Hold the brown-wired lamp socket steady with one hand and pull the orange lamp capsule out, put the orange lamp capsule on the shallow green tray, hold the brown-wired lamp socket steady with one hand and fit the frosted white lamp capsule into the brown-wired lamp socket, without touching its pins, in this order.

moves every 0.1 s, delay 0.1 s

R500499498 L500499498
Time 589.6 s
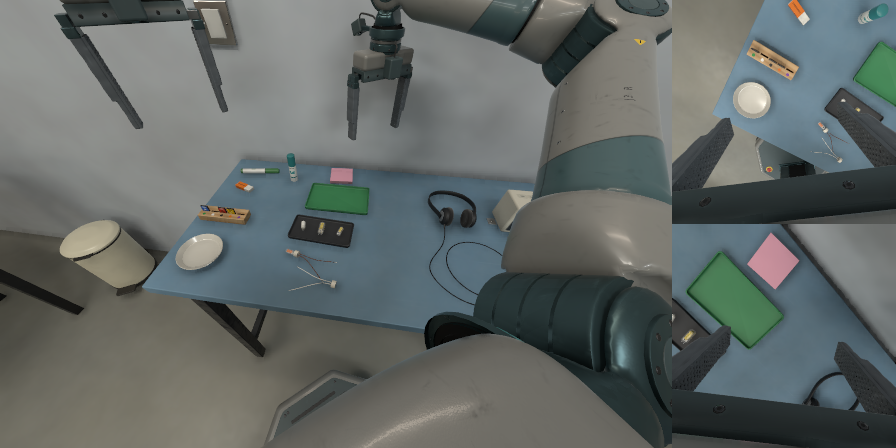C548 R528570395500600500587500550128e600517351 L434543352500600500587500550128e399492275

R500497498 L500498498
R500493498e498495501 L500494498e502497503
R499487499e497489501 L500488499e501491503
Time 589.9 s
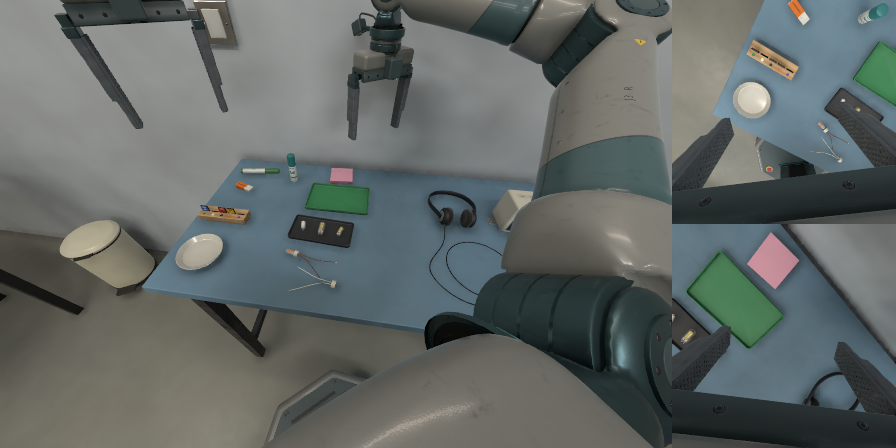C548 R528570395500600500587500550128e600517351 L434543352500600500587500550128e400492275

R499481499e497482502 L500481498e501484503
R499476498e497477502 L499476498e501479503
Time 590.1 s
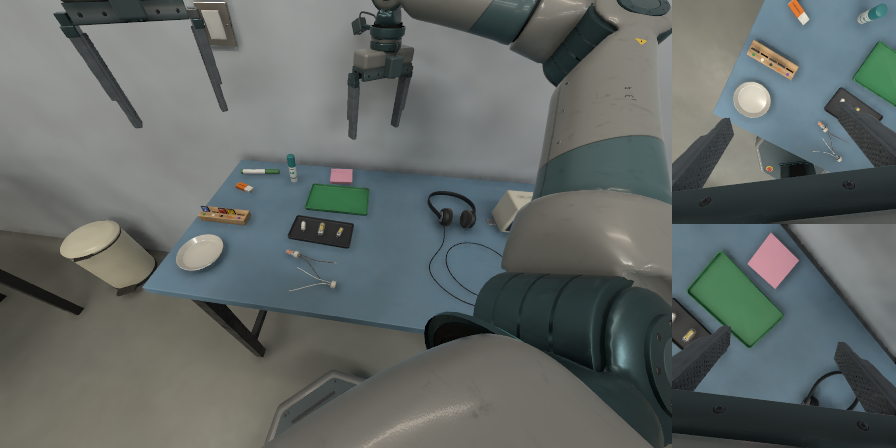C548 R528570395500600500587500550128e600516351 L434543352500600500587500550128e400491275

R500470498e497474501 L499471498e502475502
R500467498e497472501 L499467498e504473502
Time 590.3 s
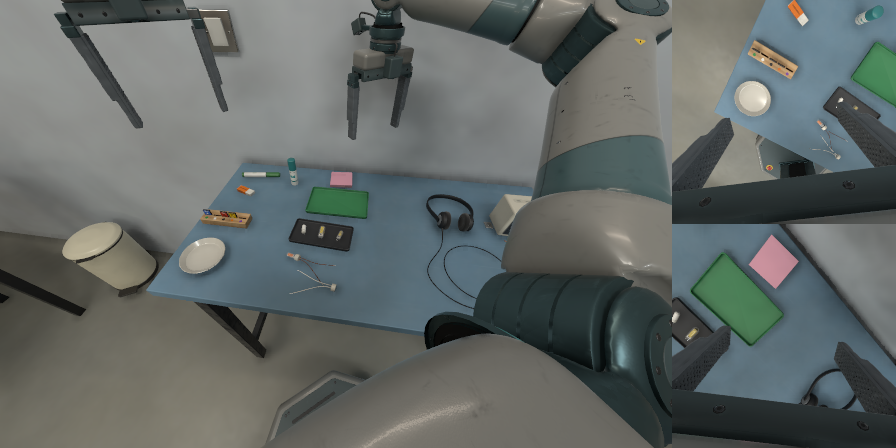C548 R528570395500600500587500550128e600515351 L434543352500600500587500550128e400491275

R500468499e497473501 L500468498e504474503
R500471499e497474501 L500471498e503476503
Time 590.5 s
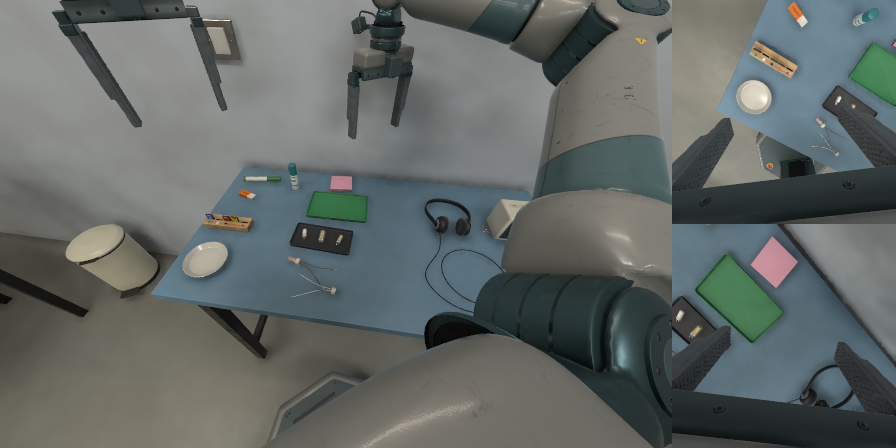C548 R528569395500600500587500550128e600515351 L434542352500600500586500550128e400490275

R500472499e497475501 L500473499e502477503
R499474498e498475502 L500474499e501477503
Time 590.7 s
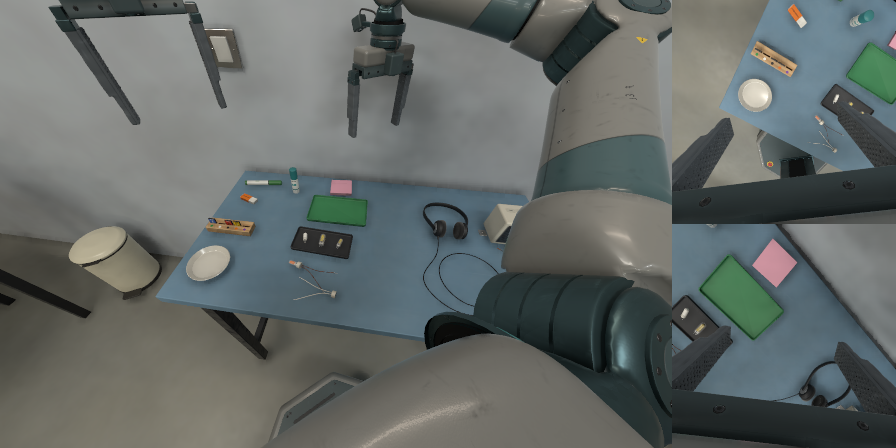C548 R528568395500600500587500550128e600516351 L434541352500600500587500550128e400491275

R499473498e498474502 L500473498e501476503
R499472498e498474502 L500473498e501475502
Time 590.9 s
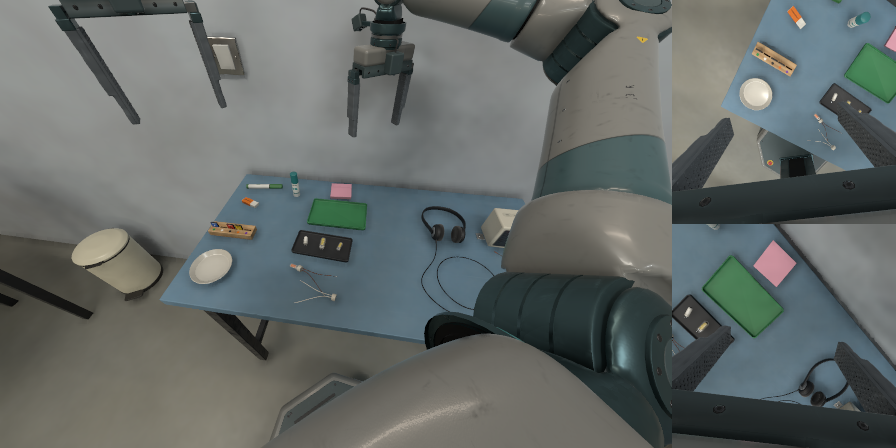C548 R528568395500600500587500550128e600516351 L434541352500600500587500550128e400491275

R500471498e498473501 L499472498e501475502
R500471498e498473501 L499471498e502475502
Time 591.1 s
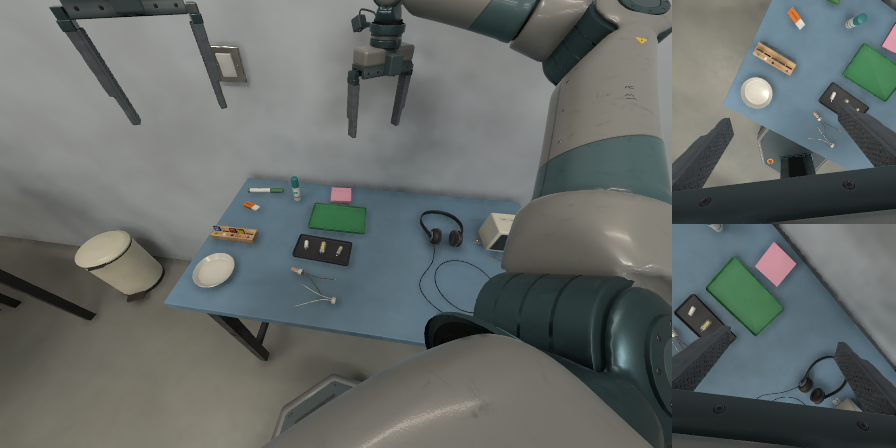C548 R528568395500600500587500550128e600516351 L434542352500600500586500550128e400491275

R500473499e498474501 L499473498e501476503
R500473499e497474502 L500473498e501476503
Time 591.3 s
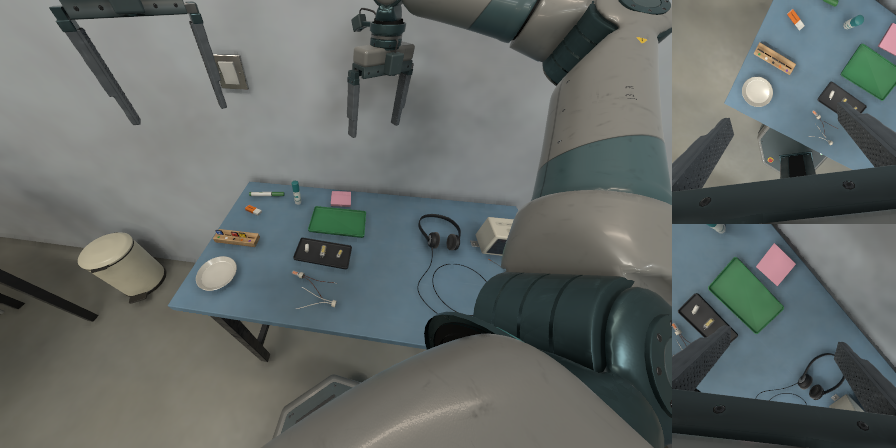C548 R528568395500600500587500550128e600516351 L434541352500600500587500550128e400491275

R499473499e497474502 L500473498e501475503
R499471498e497473501 L500472498e502474503
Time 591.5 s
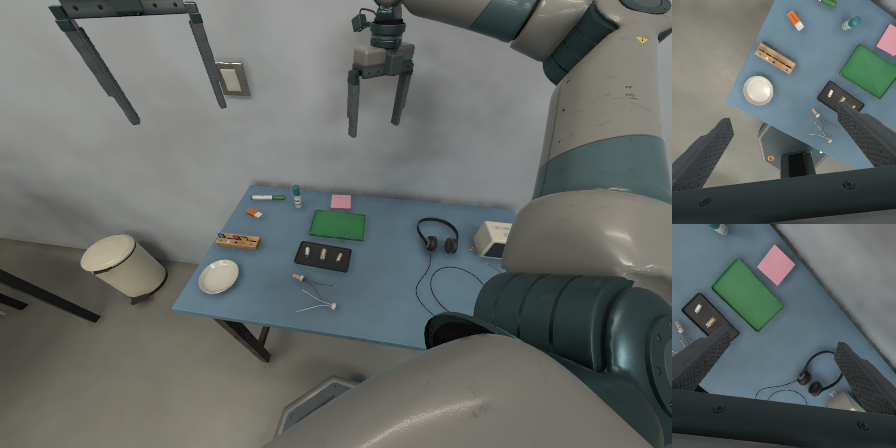C548 R528568395500600500587500550128e600515351 L434541352500600500587500550128e400490275

R499472498e498473501 L500472498e502475503
R500471498e498473501 L499472498e502475503
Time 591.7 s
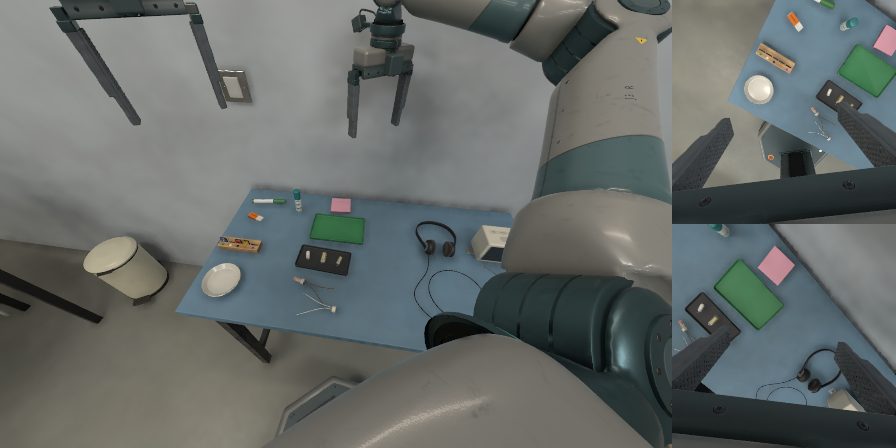C548 R528568395500600500587500550128e600516351 L434542352500600500586500550128e400491275

R500471498e498474501 L499472498e502475503
R500472498e498474502 L499473498e501476503
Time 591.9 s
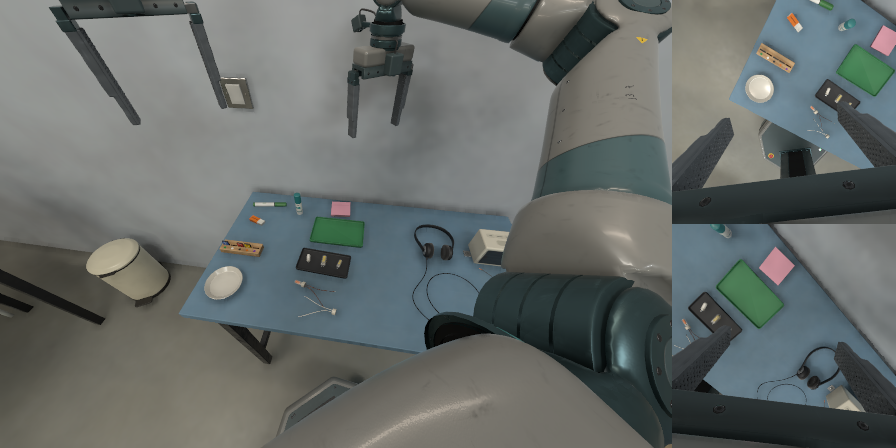C548 R528568395500600500587500550128e600515351 L434541352500600500587500550128e400490275

R500474498e498474502 L500474498e501476503
R500477498e498475502 L500477498e500477503
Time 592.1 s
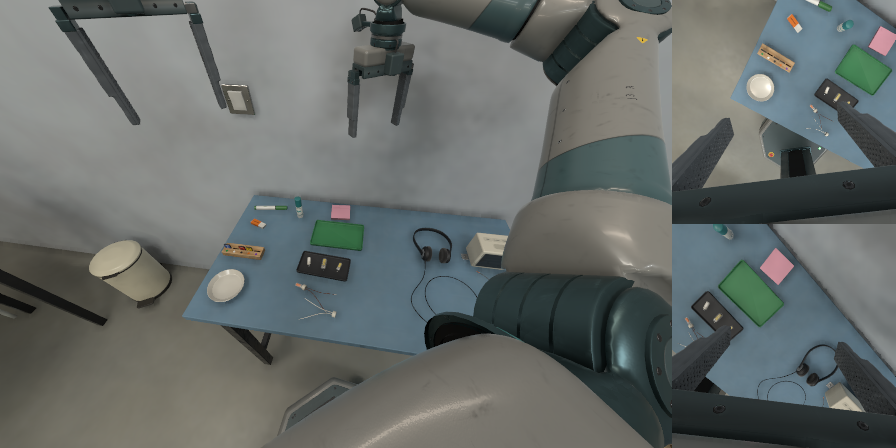C548 R528568395500600500587500550128e600515351 L434541352500600500587500550128e400490275

R499481498e498479502 L500481498e500480503
R499487498e498486502 L499487498e500488503
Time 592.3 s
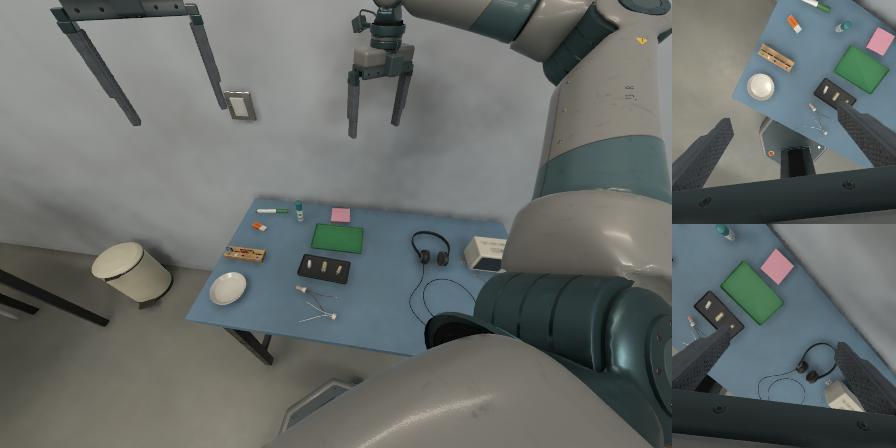C548 R528569395500600500587500550128e600515351 L434542352500600500586500550128e400490275

hold
hold
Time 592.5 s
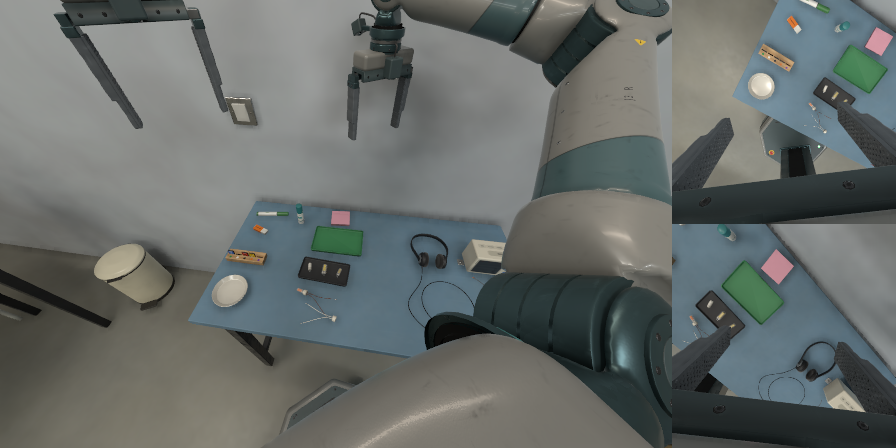C548 R528570395500600500587500550128e600517351 L434543352500600500587500550128e399492275

R500498499
L500499498
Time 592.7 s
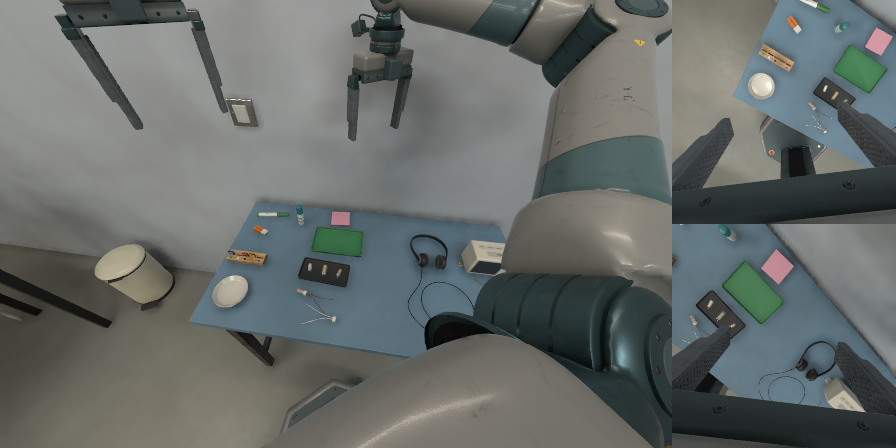C548 R528570395500600500587500550128e600517351 L434543352500600500587500550128e399492275

hold
hold
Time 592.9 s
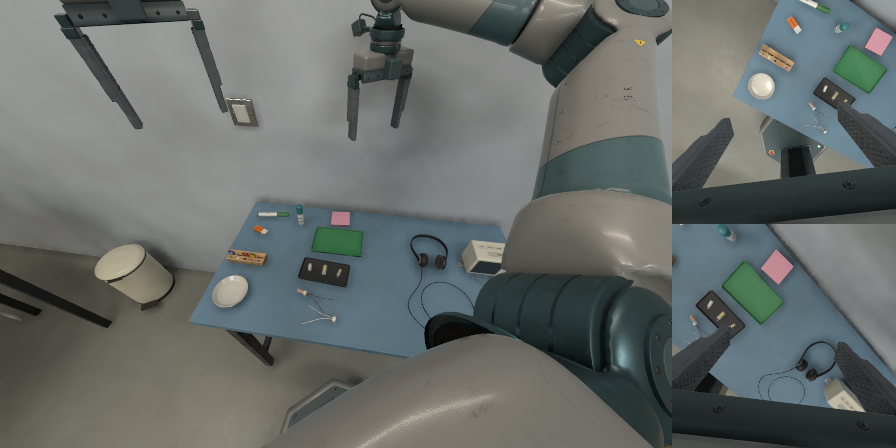C548 R528570395500600500587500550128e600517351 L434543352500600500586500550128e399492275

R495509493502498501493 L503511496500498500493
R490522488505496503480 L507525494500496500478
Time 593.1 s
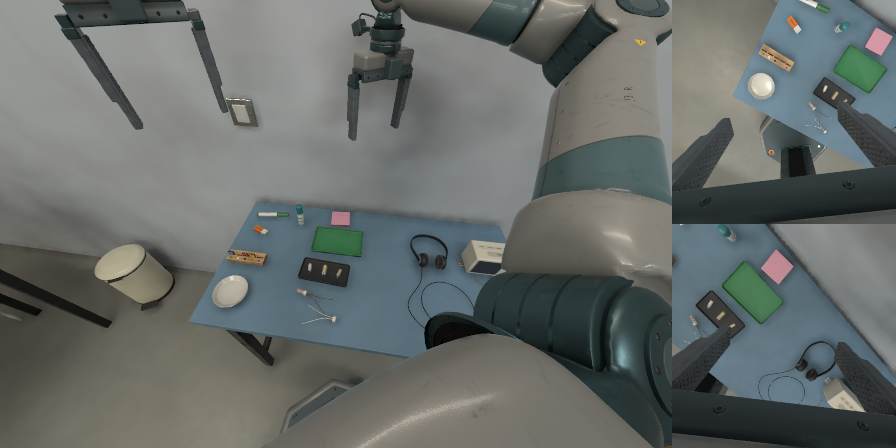C548 R528570395500600500587500550128e600517351 L434543352500600500587500550128e399492275

R483540480508493505500 L513546491499493499500
R478553475510492507486 L517560488499491499486e488519506
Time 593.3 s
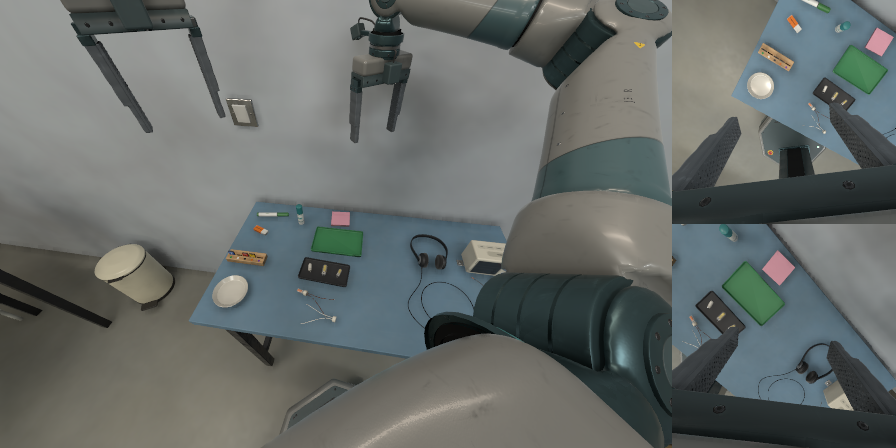C548 R527573393499600502586500552108e601518351 L435547351500600500586500552106e398493275

R474561470512490508500 L520569486499490499500e488522508
R473564469512490509487 L522572485499490499485e491523510
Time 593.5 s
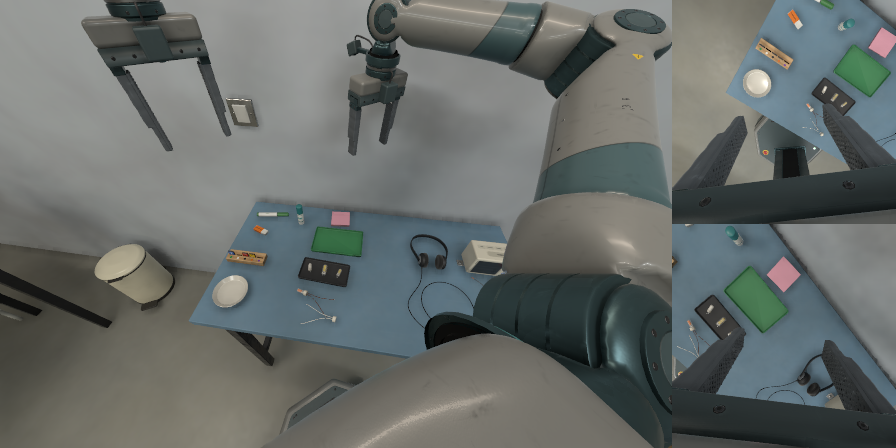C548 R524582390495600508583500556094e604522350 L438556350500600499583500556092e396496276

R472563467512489510500 L522573485499490499500e493526513
R472564467511489510486 L522573486499490498486e496527514
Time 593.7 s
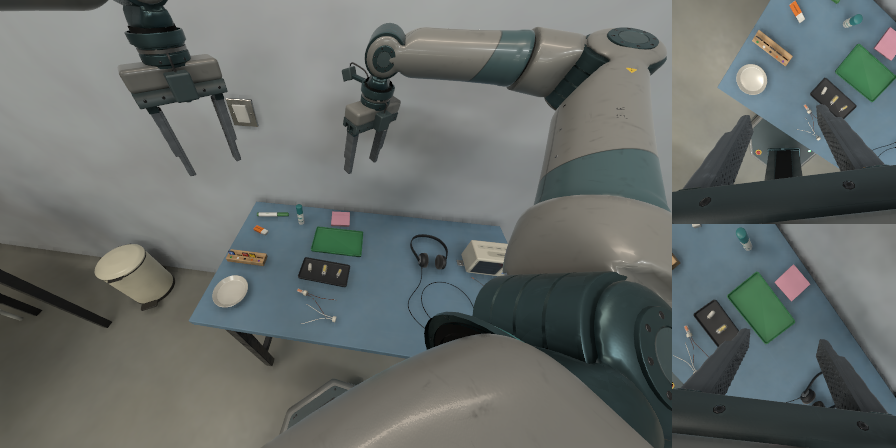C548 R519593385490598515580499560081e607527350 L442569347501600498579501561077e394499277

R472563466510489511500 L522573486499489498500
R471563466510489511486e500529506 L522573486499489498485
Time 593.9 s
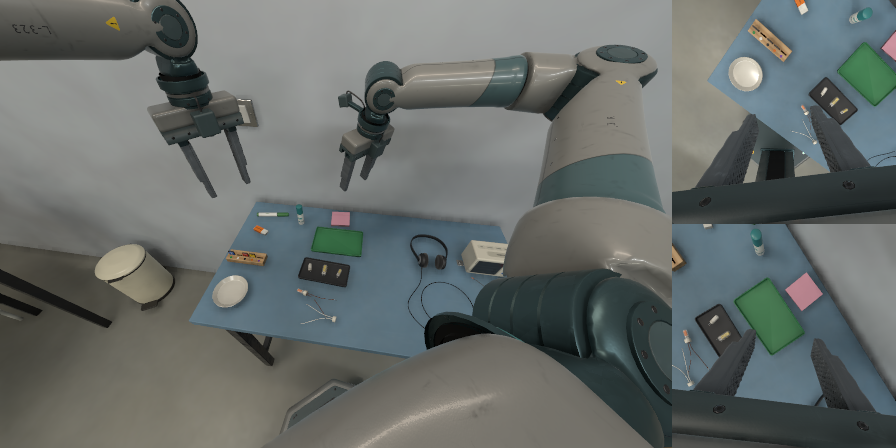C548 R516601381485597519577499564068e609532351 L444579346501600498576501564064e393503279

R471562464510489512500 L522573486500489498500
R470561462510489512487 L521573486500490499485
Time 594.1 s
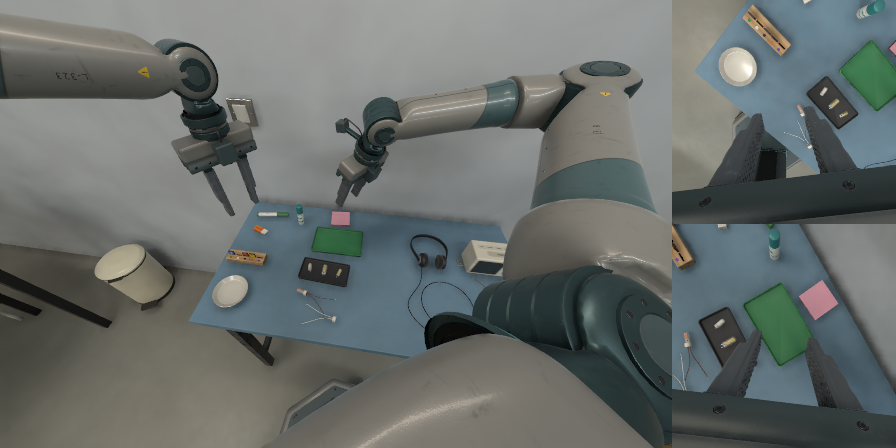C548 R510615374477594525572499570053e609537351 L449594343502600497571501571048e393508282

R469559459510489512500 L521573486500490499500e508534520
R469557457509489512494 L522573486499490499494e511536521
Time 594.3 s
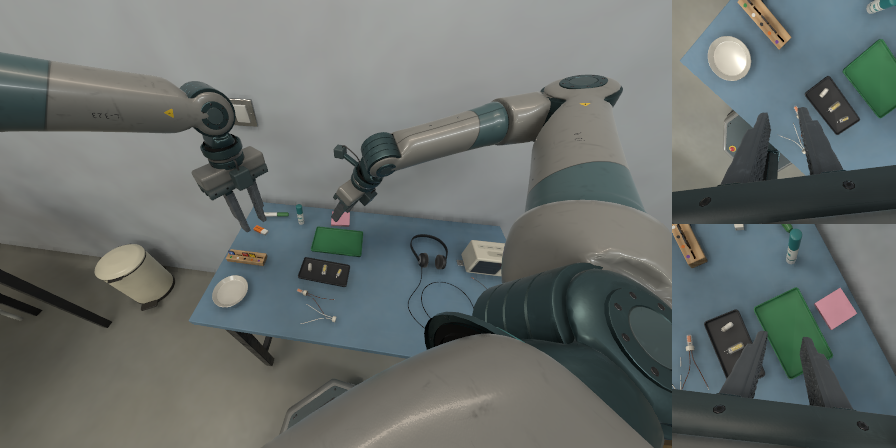C548 R506623370471591528568499573041e607542353 L452604342503600497567500574035e394514285

R468554454509489513500 L522572486499489498500e513538521
R467552452509489513500 L522573486500490498500e514542521
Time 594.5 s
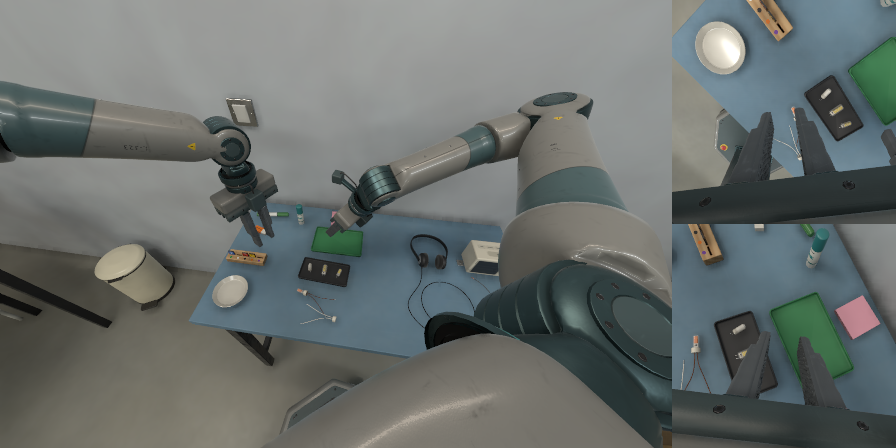C548 R500636362461587532562499578034e604550355 L457620339504600497562500579027e396519289

R466548447508489513500 L521572486500490498500e516543520
R466543444508489513500 L522572486500490498500
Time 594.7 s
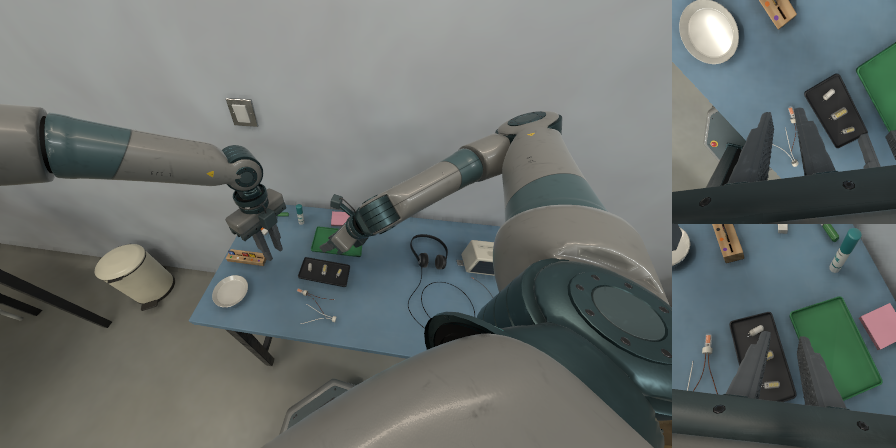C548 R494645354453582533557500582034e601560357 L461633337505600496556501583027e398526292

R468538445507490513500 L520567487500490499500
R471533449507491512500e478562492 L518561489500491499500
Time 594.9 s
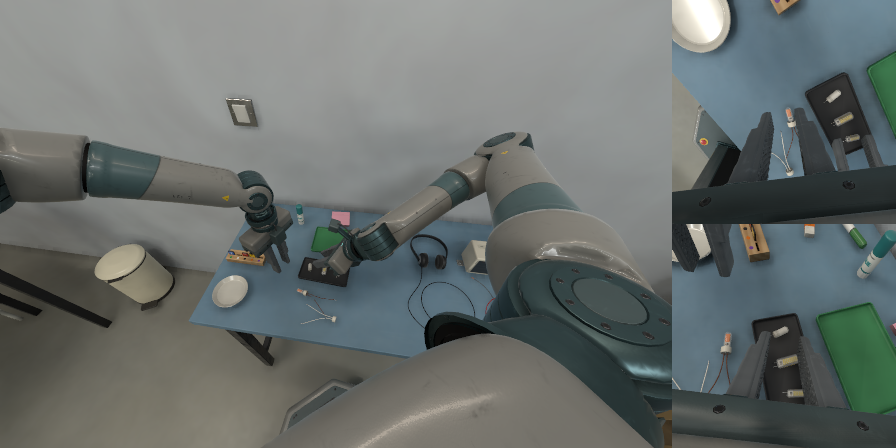C548 R490651347447578533553500585034e596571358 L463642335506600496553500585027e401533296

R476527459505492510500 L515549491500493499500
R482520468504494508500 L512537492500494499500
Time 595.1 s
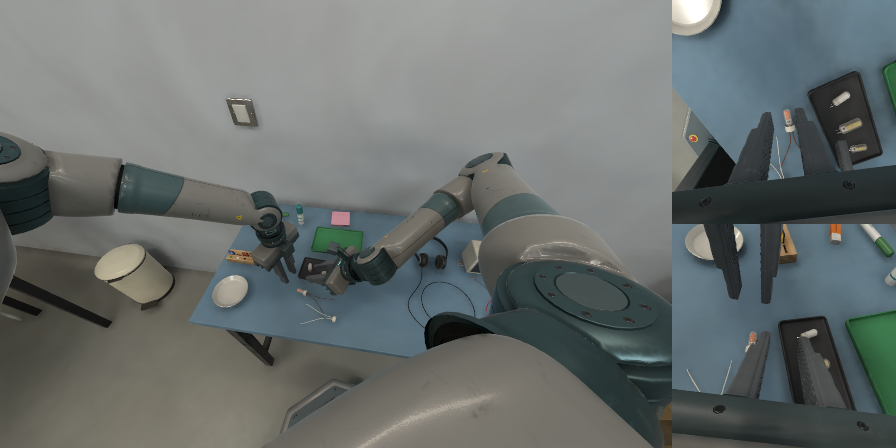C548 R483659336438571533547500588034e592583356 L468656333507600496546500589027e404540298

R489512480 L507522495
hold
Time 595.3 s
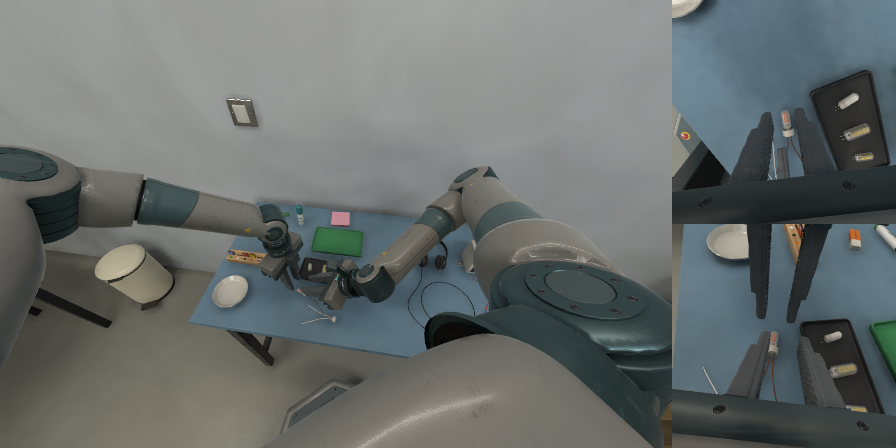C548 R480663330433567532543500590034e589590355 L470664332508600496543501590027e406546300

hold
hold
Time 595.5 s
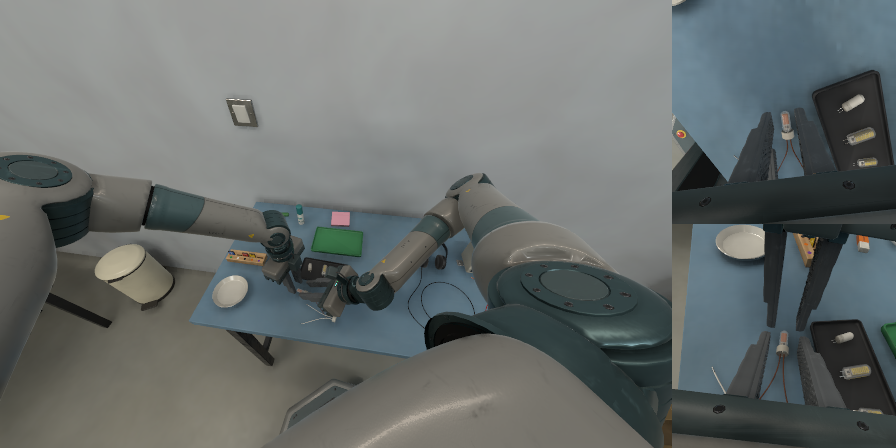C548 R479665328432566532542500591034e589593354 L471667331508600496542501591027e407548300

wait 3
L499498497
hold
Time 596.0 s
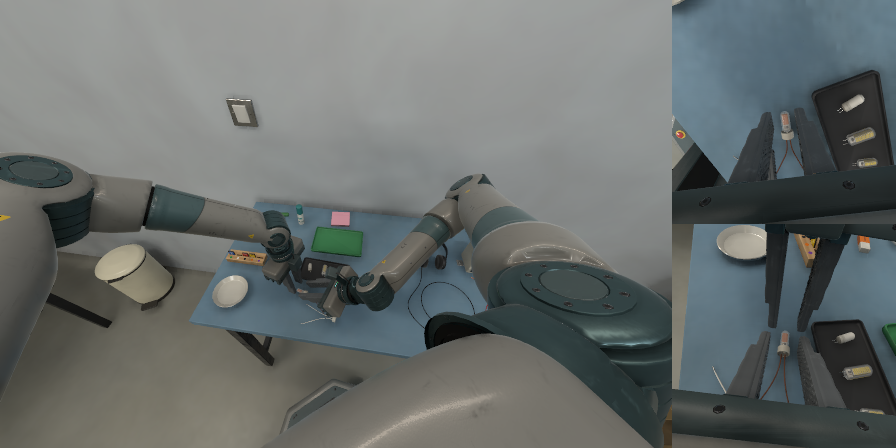C548 R479665328431566532542500591034e589593354 L471667331508600496542500591027e407548300

hold
hold
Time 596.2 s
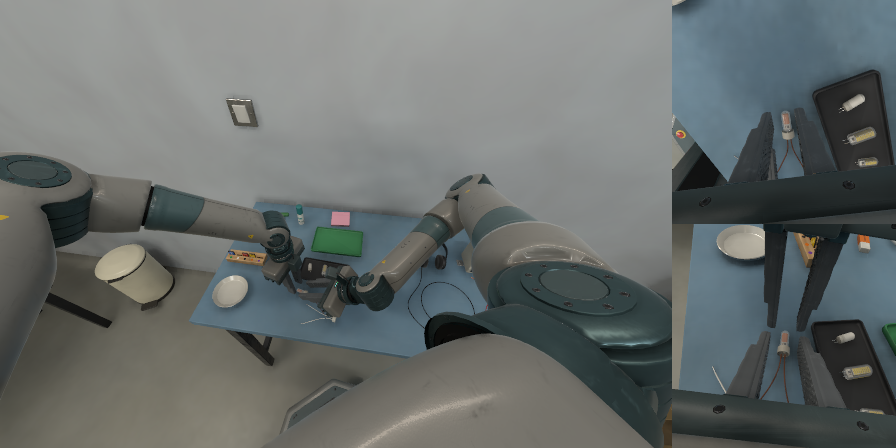C548 R479665328431566532542500591034e589593354 L471667331508600496542500591027e407548300

L500498499
hold
hold
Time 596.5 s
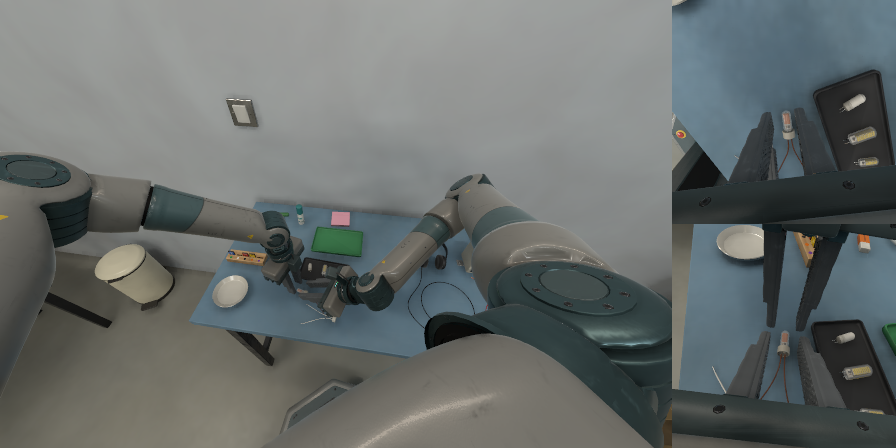C548 R479665328431566532542500591034e589593354 L471667331508600496542500591027e407548300

R497504500501500500492 L503505499501500500493
R495509501 L505511499
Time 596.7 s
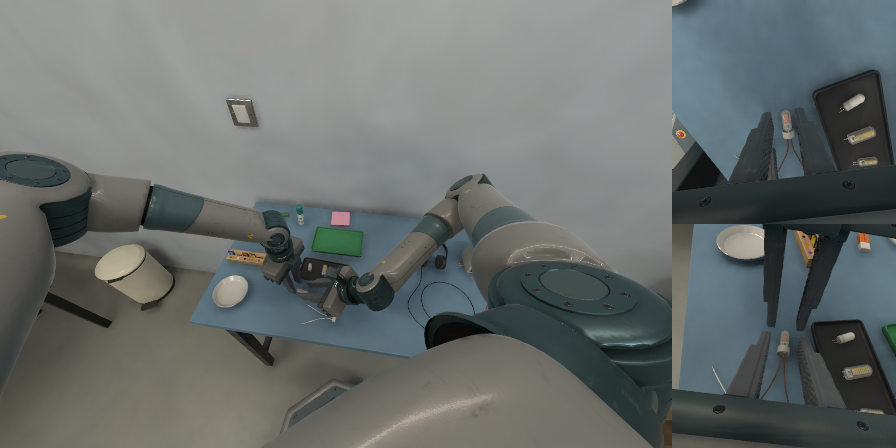C548 R479665328431566532542500591034e589593354 L471666331508600496542500591027e407548300

R495513501 L505515498
R497513501 L503514499500501500500
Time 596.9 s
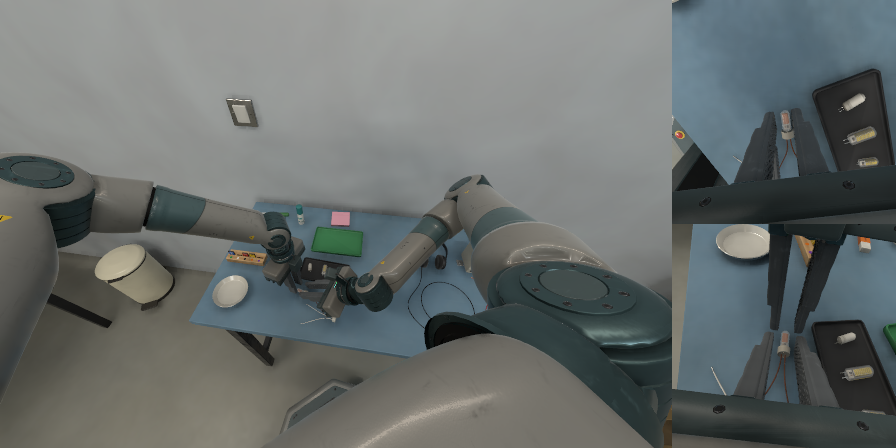C548 R478666328431565532542500591026e588594354 L472668331508600497542500591020e407549301

R499510500 L501511498
R499507499e497500502 L500508498
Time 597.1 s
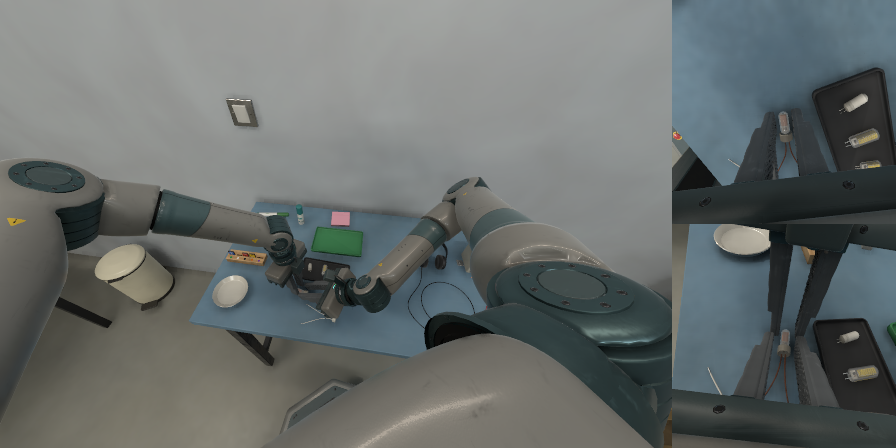C548 R477668328431565532542500591026e587595353 L472670331508600497542500591020e408551301

Re497498503
hold
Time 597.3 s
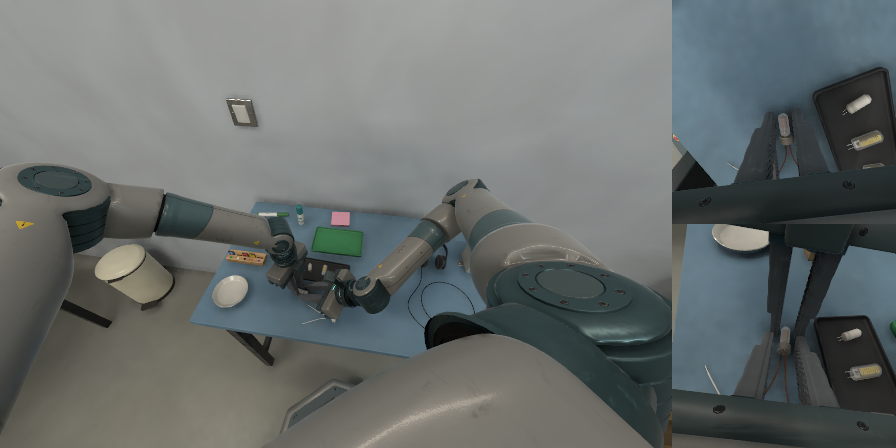C548 R477670329431565532542500591026e587596353 L472672331508600496542500591020e409552301

hold
R500499499500500500491 L499499499500500500492
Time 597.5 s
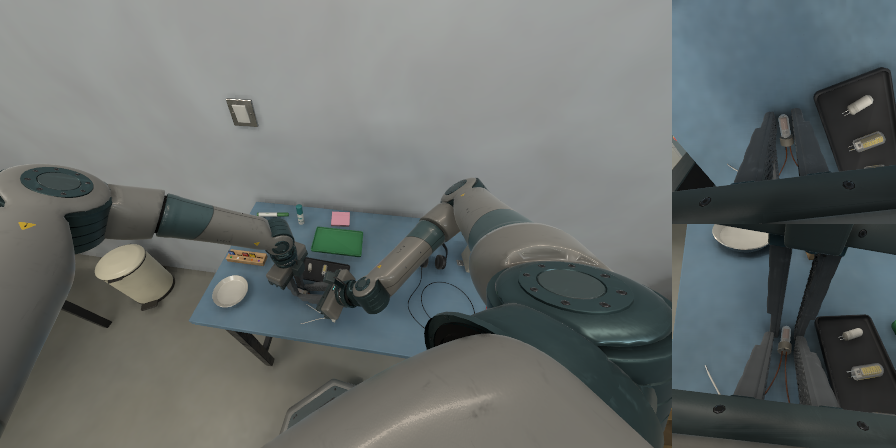C548 R477670329431565532542500591026e587596353 L472673331508600496542500591020e409553301

hold
hold
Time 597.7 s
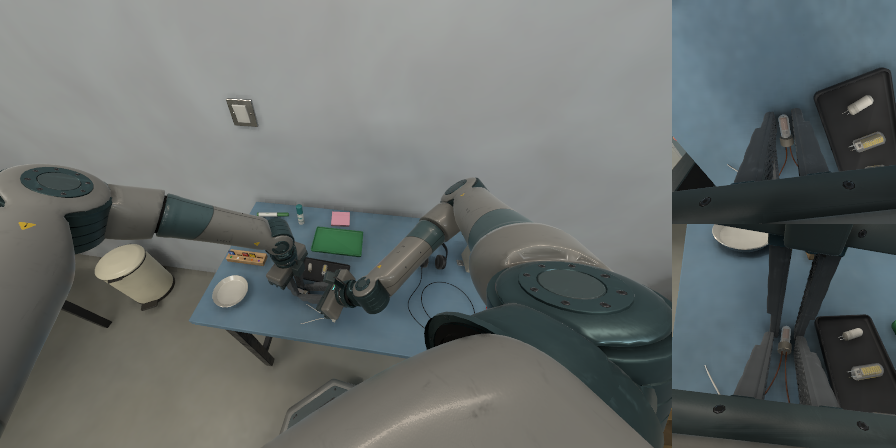C548 R477670328431565532542500591021e587596353 L472673331508600496543500591013e409553301

hold
R500500498500500500491 L500499499501499500494
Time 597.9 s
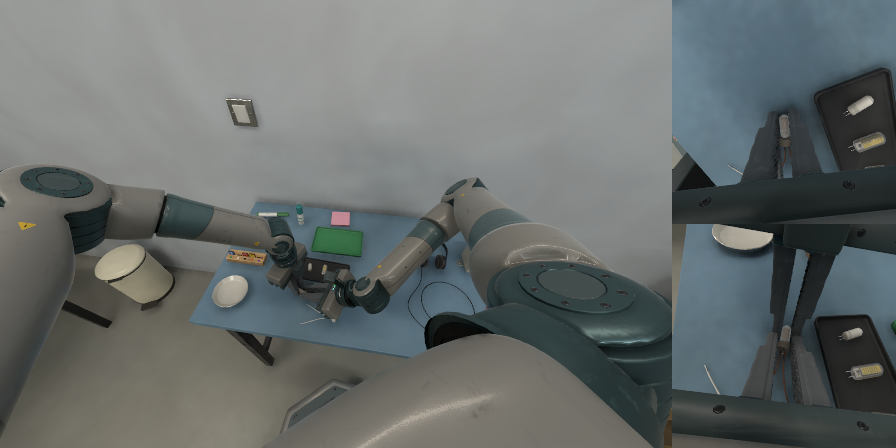C548 R477670329431565532542500591017e587596353 L472673331508600496543500590012e409553301

R500500498500500500491 L500499499501499500494
R500501498500499500492 L500499499500500500494
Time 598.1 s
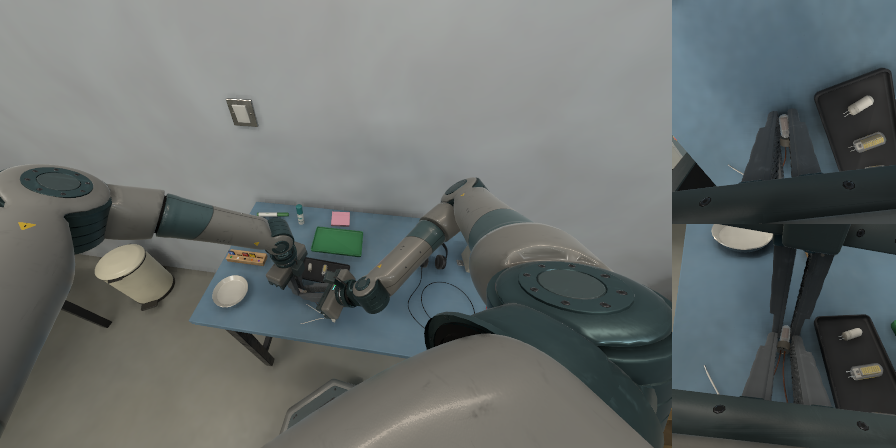C548 R477670329431565532542500591017e587596353 L472673331508600496543500590011e409553301

L500499499500500499495
L500499499500500499495
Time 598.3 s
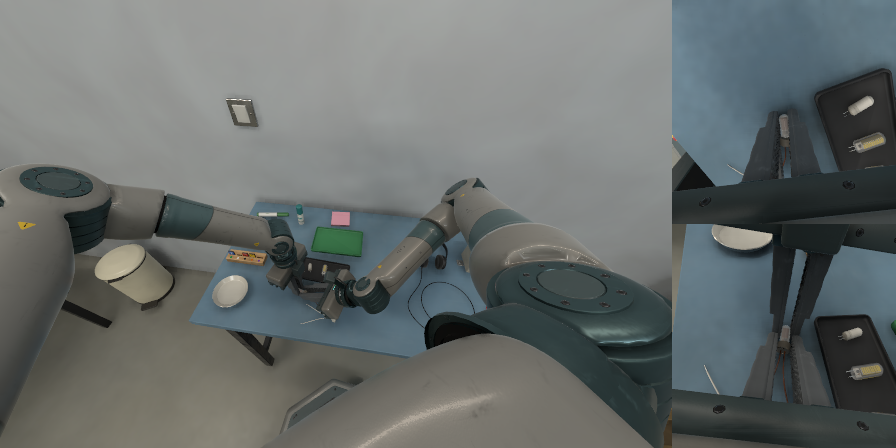C548 R477670329431565532542500591016e587596353 L472673331508600497542500591011e409553301

R499501498500500499500
hold
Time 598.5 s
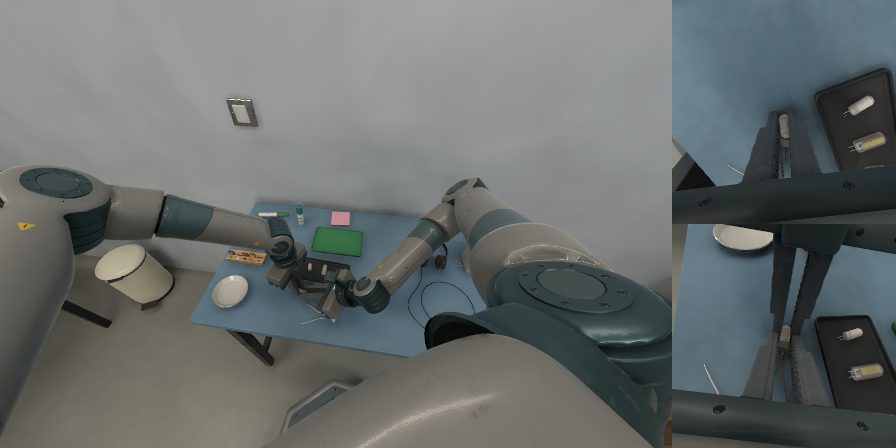C548 R477671329431565532542500591016e587596353 L472673331508600496542500591011e408553301

hold
hold
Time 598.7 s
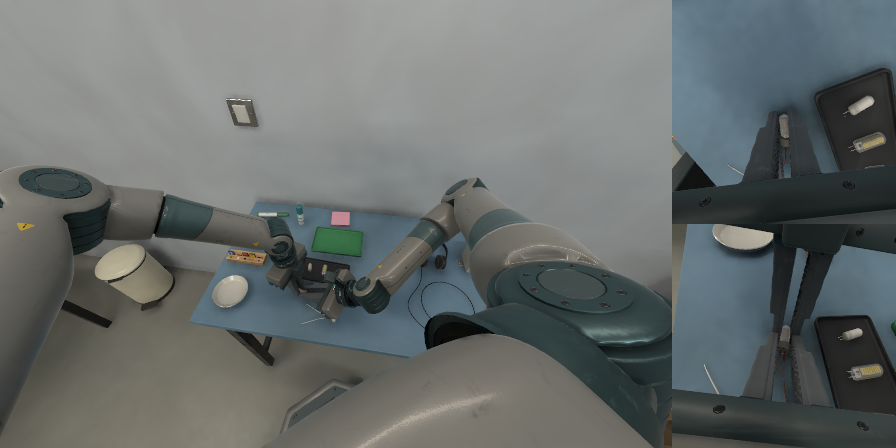C548 R477671329431565532542499591016e587596353 L472673331508600496542500591011e408553301

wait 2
R500493498 L500492500
R500486498 L498485500
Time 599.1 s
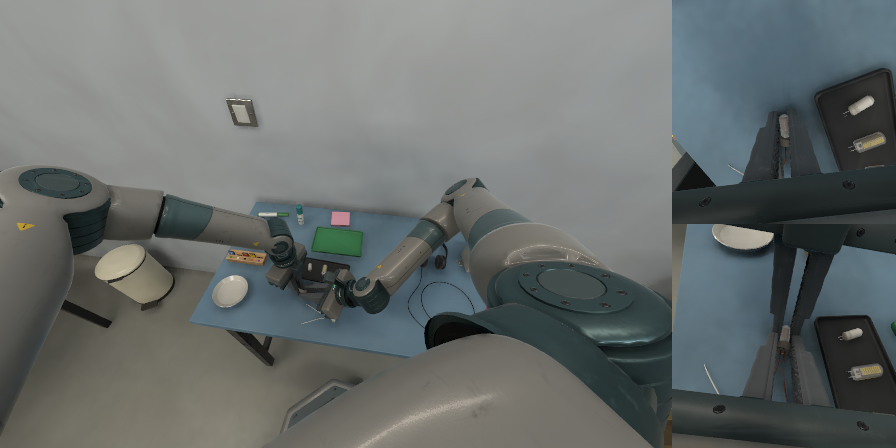C548 R477670329431565532542499591016e587596353 L472673331508600496542500591011e408553301

R499485498 L494485502
L489491504
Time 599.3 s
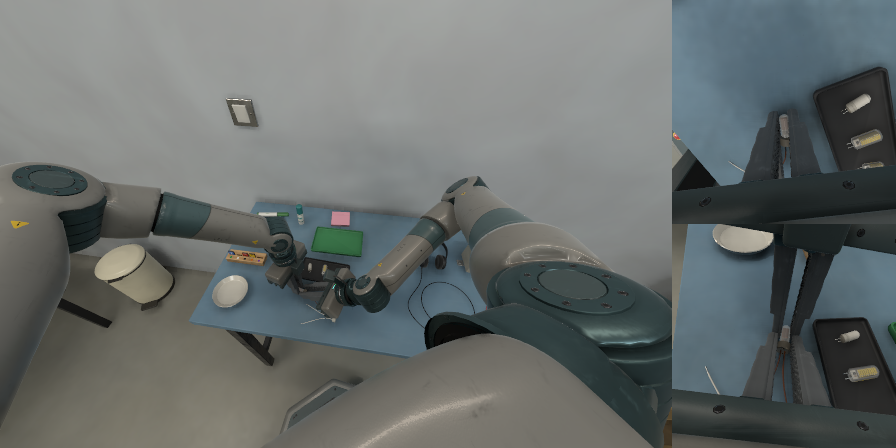C548 R477668329431565532542499591016e587595354 L472671331508600496542500591011e408552301

L484496507e493498497
L481497508
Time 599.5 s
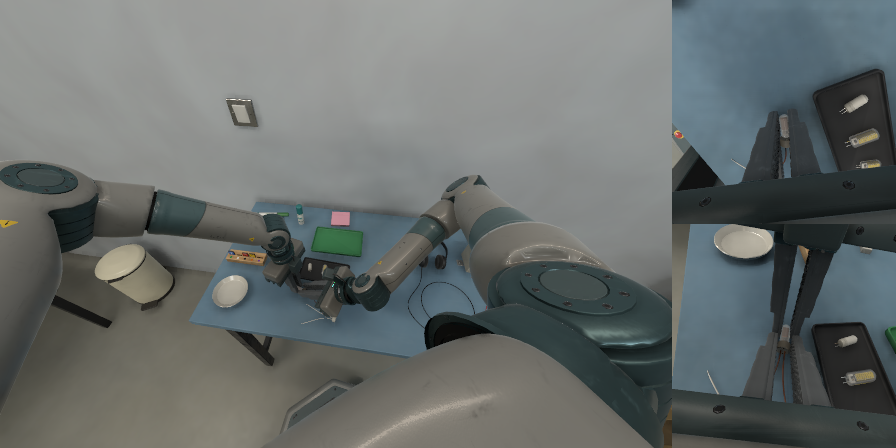C548 R476667329431565532542499591016e587594354 L471669331509600496542500591011e406551300

R502499498 L486497506
hold
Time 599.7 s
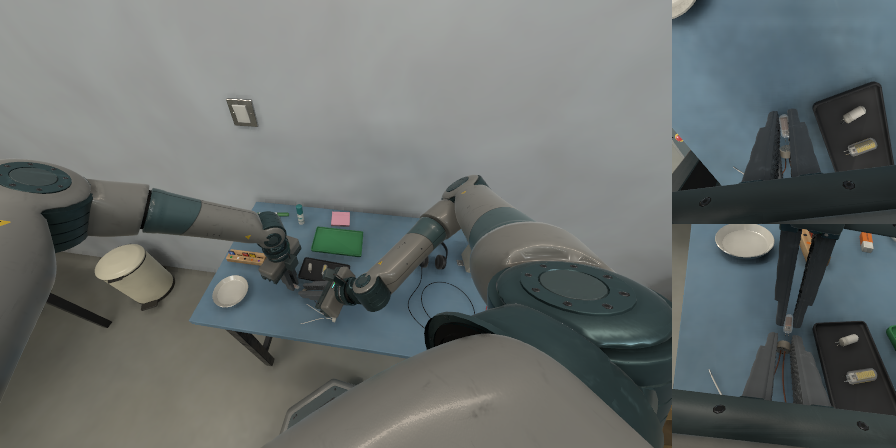C548 R477667328431565532542499591016e587594354 L467669333508600497542500591011e405550299

hold
hold
